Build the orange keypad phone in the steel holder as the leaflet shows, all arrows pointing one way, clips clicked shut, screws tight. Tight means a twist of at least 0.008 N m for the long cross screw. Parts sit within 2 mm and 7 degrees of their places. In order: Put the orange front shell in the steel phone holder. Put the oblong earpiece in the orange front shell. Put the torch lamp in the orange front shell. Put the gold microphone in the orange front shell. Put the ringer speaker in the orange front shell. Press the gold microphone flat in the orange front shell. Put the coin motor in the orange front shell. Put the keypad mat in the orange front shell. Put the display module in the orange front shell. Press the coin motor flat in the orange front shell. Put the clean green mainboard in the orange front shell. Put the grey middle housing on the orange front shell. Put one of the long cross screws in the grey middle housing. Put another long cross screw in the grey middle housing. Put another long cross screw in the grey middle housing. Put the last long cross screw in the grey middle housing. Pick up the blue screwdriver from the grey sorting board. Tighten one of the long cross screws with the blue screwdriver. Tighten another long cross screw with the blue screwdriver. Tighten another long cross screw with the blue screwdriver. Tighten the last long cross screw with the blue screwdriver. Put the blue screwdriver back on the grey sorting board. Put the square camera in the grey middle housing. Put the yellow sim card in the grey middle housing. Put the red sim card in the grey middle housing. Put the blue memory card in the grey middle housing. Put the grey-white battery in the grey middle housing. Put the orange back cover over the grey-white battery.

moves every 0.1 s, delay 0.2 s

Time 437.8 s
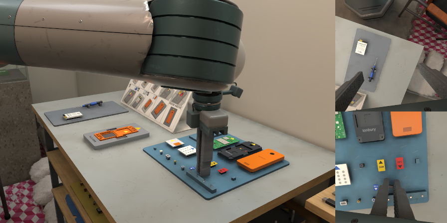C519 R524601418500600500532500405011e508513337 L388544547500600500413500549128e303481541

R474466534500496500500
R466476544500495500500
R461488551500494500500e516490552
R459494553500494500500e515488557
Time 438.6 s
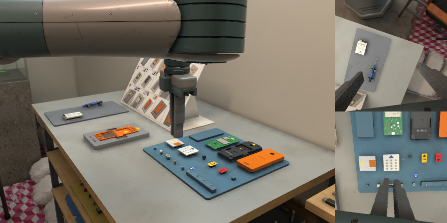C519 R506587442500600500541500409011e515508358 L388544547500600500413500549128e303481541

R458500554501494501500
R458499554501494501500
R458501554501494500500e494496567
R460504552501494500500
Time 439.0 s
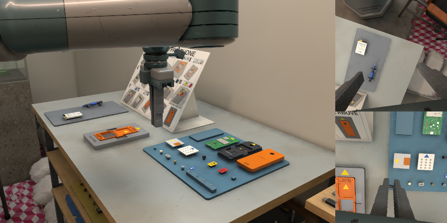C519 R490587464500600500548500412011e516506387 L388544547500600500413500549128e303481541

R464512545501495500500
R472519535
R482524522501498500500
R491523510
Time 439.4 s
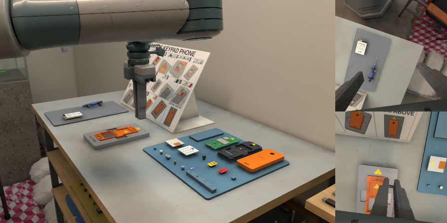C519 R477590481500600500554500416011e513507408 L387544548500600500413500549128e303480541

R497516502
hold
hold
R499500499500500500500
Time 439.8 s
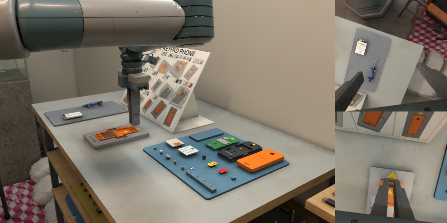C519 R474597485500600500555500417011e512510412 L388544547500600500413500549128e303480541

hold
hold
R500501499
R500503499
R499504499
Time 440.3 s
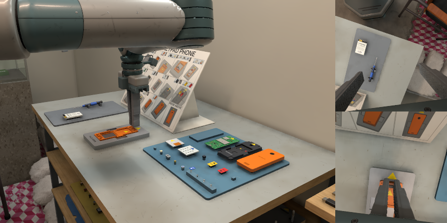C519 R474598485500600500555500417011e512511412 L387544547500600500413500549128e303480541

R499504499
R499503500
R499502500
R499501500
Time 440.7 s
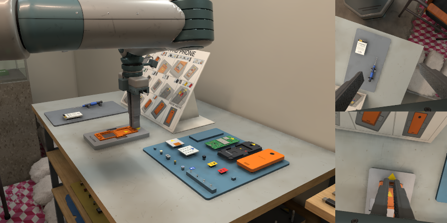C519 R474599485500600500555500417011e512512412 L387544547500600500413500549128e303480541

hold
hold
hold
R500499499
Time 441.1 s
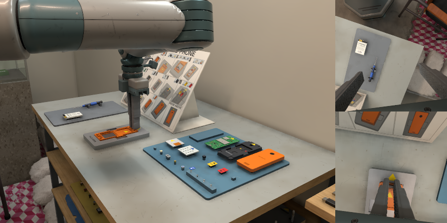C519 R474600485500600500555500417011e512512412 L387544547500600500413500549128e303480541

hold
hold
R499499499
hold
R499499498
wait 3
R499499499500500500507
hold
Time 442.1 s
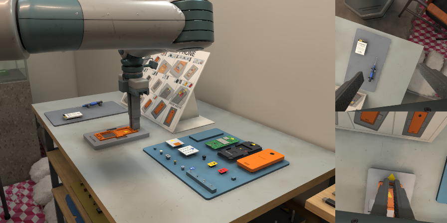C519 R474600485500600500555500417011e512512411 L388544547500600500413500549128e303480541

hold
hold
R500498500
R500493500
R500487500
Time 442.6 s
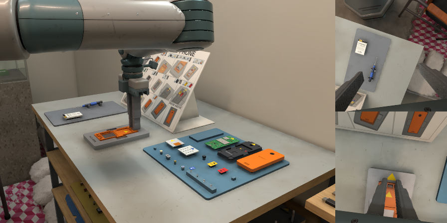C519 R474600485500600500555500417018e512512411 L387544547500600500413500549128e303480541

R503482501
R505482503
R505488503
hold
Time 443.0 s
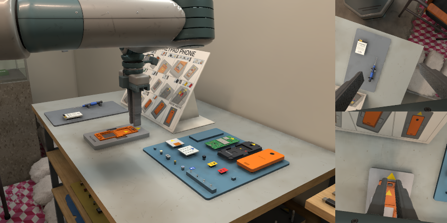C519 R475595486500600500555500417018e512510411 L387544547500600500413500549128e303480541

R500498500
hold
hold
R503490493e501492495
R507483485
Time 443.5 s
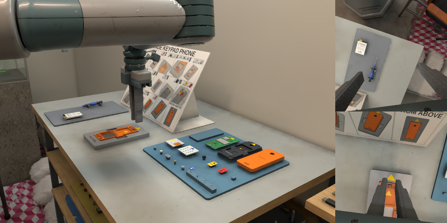C519 R476594486500600500555500417018e512509411 L388544547500600500413500549128e303480541

R514481471
R519486458
R525492448
R528496443500501500497
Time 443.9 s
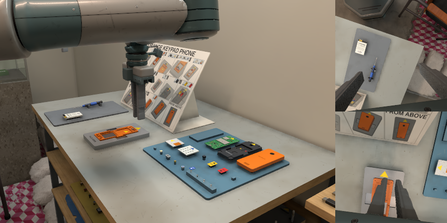C519 R479589480500600500555500417018e513506406 L387544548500600500413500549128e303481541

R529499440
R529501440e501503436
R526504445
R522509452
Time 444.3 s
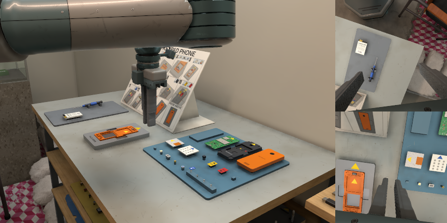C519 R490588458500600501555501416015e517507377 L388543547500600500413500549128e303481541

R515516467
R509520481
R503515493
R500507498
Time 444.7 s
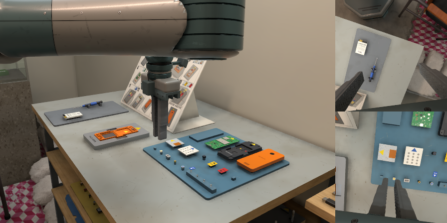C519 R497593445500600501554501416015e515510363 L388543547500600500413500549128e303481541

hold
hold
hold
R499506500
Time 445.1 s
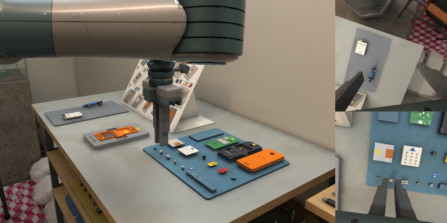C519 R497595444500600500554500416015e515511362 L388544547500600500413500549128e303481541

R499513500
R499516500
R499514500500500500500
R498509499
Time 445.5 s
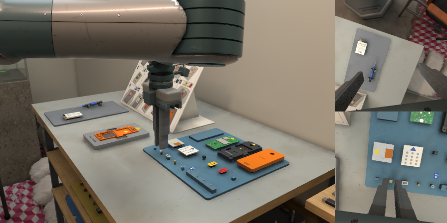C519 R497599444500600500554500416015e515512363 L388544547500600500413500549128e303481541

hold
hold
hold
R499498500500500500497
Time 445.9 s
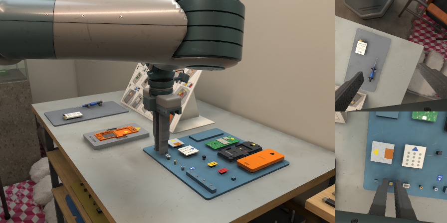C519 R497602444500600500554500416015e516512364 L388543547500600500413500549128e303481541

R499498500500500500496
hold
R499499500500500500497
hold
R499499499500500500497
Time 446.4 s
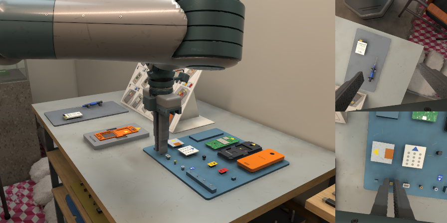C519 R497601444500600500554500416007e516512364 L388544547500600500413500549128e303481541

hold
hold
hold
R499499500500500500508
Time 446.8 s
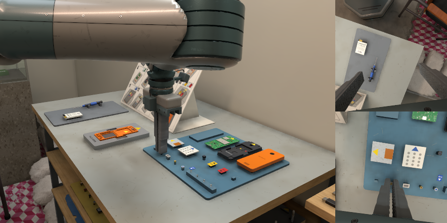C519 R497601444500600500554500416006e515512364 L388544547500600500413500549128e303481541

hold
hold
hold
hold
R497488502
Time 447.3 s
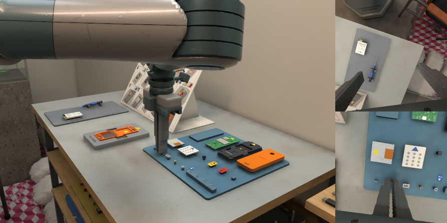C519 R497601444499600500554500416006e516512364 L388544547500600500413500549128e303481541

R495476506
R487469519
R479471532e504488538
R470480545e504488557
R466488554e501489569
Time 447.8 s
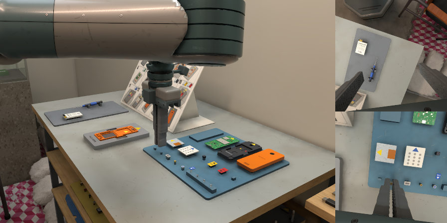C519 R495594448499600500554501416006e516510369 L388543547500600500413500549128e303481541

R463496557500499500500
R463500557
R466504552
R470509544
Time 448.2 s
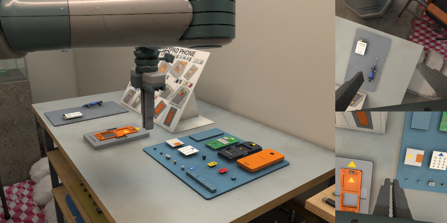C519 R484590467500600499555499416006e516507393 L388544548500600500413500549128e303480541

R480515529
R489519515
R496515504e497505509
Re499503504
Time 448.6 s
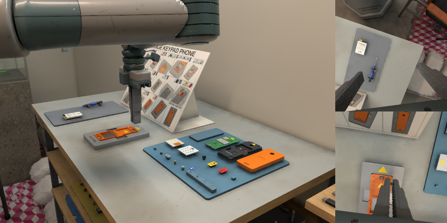C519 R474594481500600499555500417006e513510408 L387544548500600500413500549128e303480541

hold
hold
hold
R500502500
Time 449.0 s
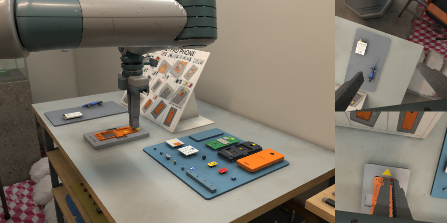C519 R474597481499600500555500417006e513510408 L387543547500600500413500549128e303480541

R500504500
R500505499
R499504499
R499503499
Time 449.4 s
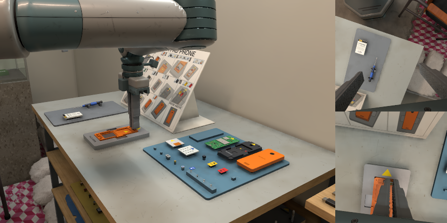C519 R474599482499600500555500417006e513511408 L387544547500600500413500549128e303480541

R499502500
R499501500
hold
hold
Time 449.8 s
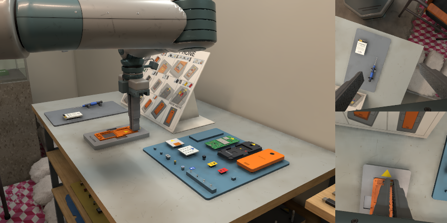C519 R474600482499600500555500417006e513512409 L387544547500600500413500549128e303480541

R499499499
hold
R499499499500500499510
R499499499500500499506
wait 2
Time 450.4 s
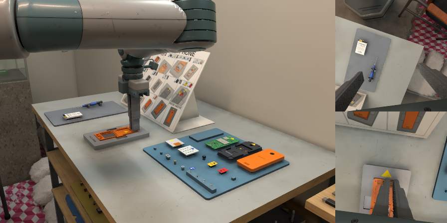C519 R474600482500600500555500417013e513512409 L388544547500600500413500549128e303480541

R500498500
R500492500
R500486500
R503482501
R505483503
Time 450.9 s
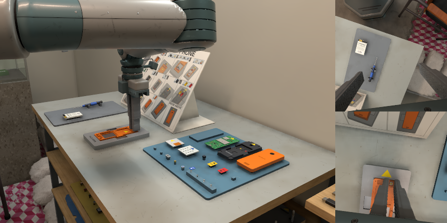C519 R474599482500600500555500417012e513511409 L388544547500600500413500549128e303480541

R505488503
hold
hold
hold
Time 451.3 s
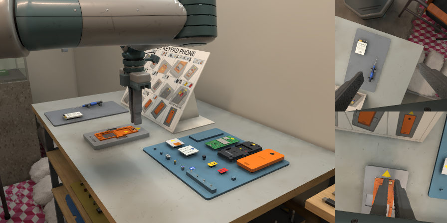C519 R476594483500600500555500417012e513509408 L387544547500600500413500549128e303480541

hold
R502490495
R505483489
R512479478
R517482467e507490464
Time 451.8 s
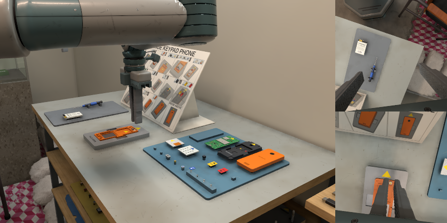C519 R476592482500600500555500417012e513508406 L388544547500600500413500549128e303480541

R524488456
R528493450
R530497447
R530499446
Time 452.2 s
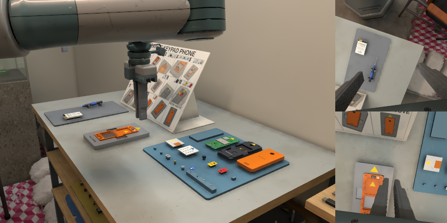C519 R482587473500600500555500417012e515505396 L387544547500600500413500549128e303481541

R530499446
R529499446500500500503
R529500446
R528503448499500500500
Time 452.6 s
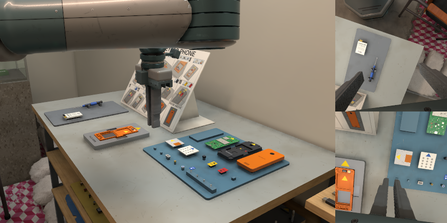C519 R494587452500600501555500417012e516508367 L388543547500600500413500549128e303481541

R525509453
R521514462
R513519475
R507520487
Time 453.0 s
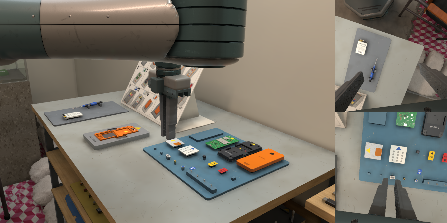C519 R504589434500600500555500417015e512511349 L388543547500600500413500549128e303481541

R501515495
hold
hold
hold
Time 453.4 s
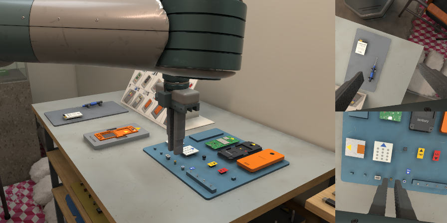C519 R507595430500600500555500417015e511512346 L388544547500600500413500549128e303481541

hold
hold
R499506500
R499513500
R499517500
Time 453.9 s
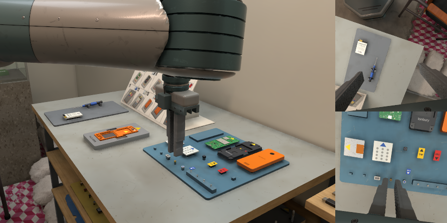C519 R507595430500600500555500417015e511512346 L388543547500600500413500549128e303481541

R499514500
R499508500
hold
R499500499
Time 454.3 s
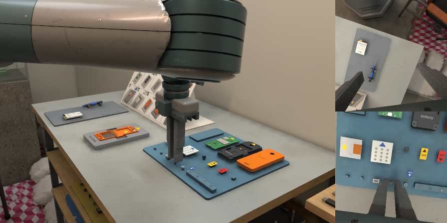C519 R507601430500600500555500417015e512513347 L388544547500600500413500549128e303481541

Re502497502
R499499499500500500492
hold
hold
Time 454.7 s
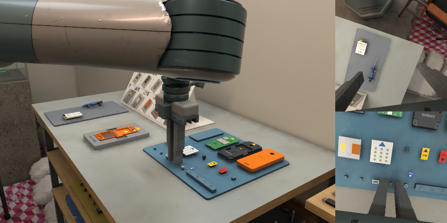C519 R507602430500600500555500417013e512513347 L388543547500600500413500549128e303481541

hold
R498499500500500500495
hold
hold
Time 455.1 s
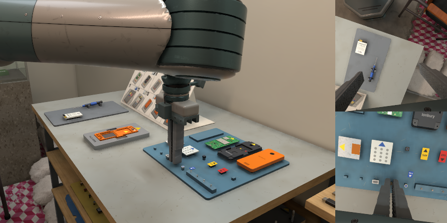C519 R507602430500600500555500417005e512513347 L388544547500600500413500549128e303481541

hold
R498487500
R495476502
R486465509
R474463516
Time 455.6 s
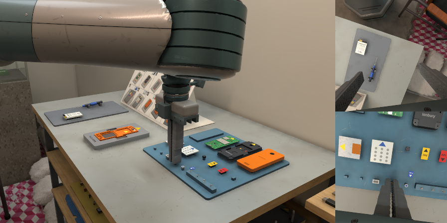C519 R507600430500600500555500417005e512512347 L388544547500600500413500549128e303481541

R461470526
R451481532500500500500e511489545 Le502500500
R445491536
R443496537
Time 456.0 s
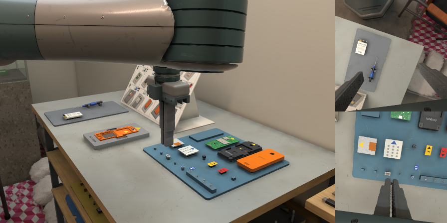C519 R498588436500600500555500417005e514509356 L388543547500600500413500549128e303481541

R443498537
R442499537e503493570
R442499537
R442499537
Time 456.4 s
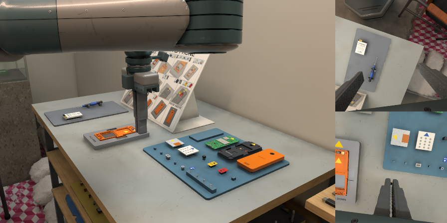C519 R478587449501600500555499416005e517507378 L388544547500600500413500549128e303480541

R443501537
R444504535e485500574
R451512531
R461519524
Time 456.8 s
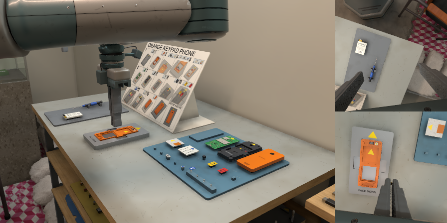C519 R458588462500600499555499416005e514506404 L388544547500600500413500549128e303480541

R476524515
R488523507
R496516501
R499508499
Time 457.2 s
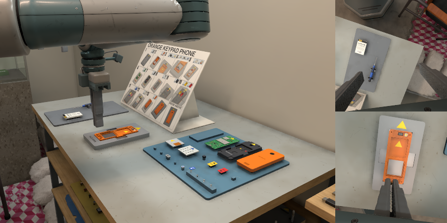C519 R446593470500600499555499416005e510508417 L387544548500600500413500549128e303480541

hold
hold
hold
R500501499
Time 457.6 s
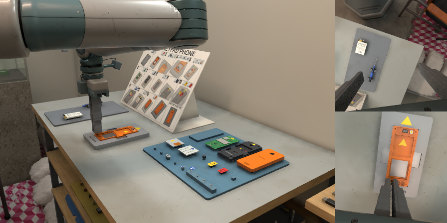C519 R445598471500600500555500416005e509512418 L387543547500600500413500549128e303480541

R500504498
R500505498
R499504499
R499503499
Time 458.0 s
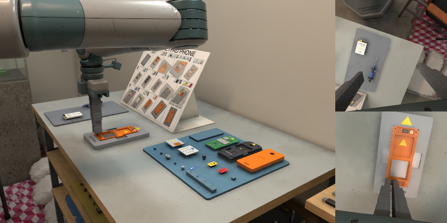C519 R445599471500600500555500417005e509512418 L387544547500600500413500549128e303480541

R499502499
hold
hold
hold
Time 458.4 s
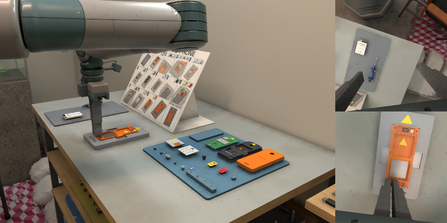C519 R445600470500600500555500416005e509513418 L387544547500600500413500549128e303480541

R499500500
R499500501
hold
R499499500
hold
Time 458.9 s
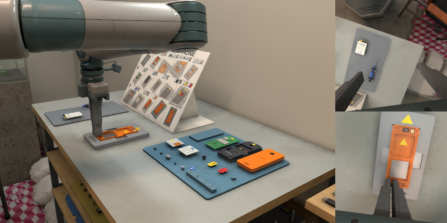C519 R445600471500600500555500416005e509513418 L387544547500600500413500549128e303480541

R499499498
hold
R500499498
hold
R501499499
hold
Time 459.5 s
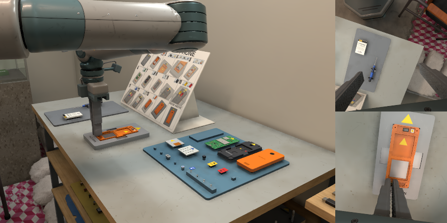C519 R445600470500600500555500417005e509513418 L387544547500600500413500549128e303480541

R500499500
R499499501
hold
R498499500
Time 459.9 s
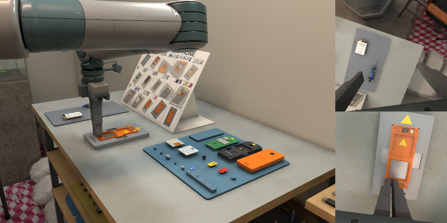C519 R446600471500600500555500417005e509513418 L387544547500600500413500549128e303480541

hold
R498499498
hold
hold
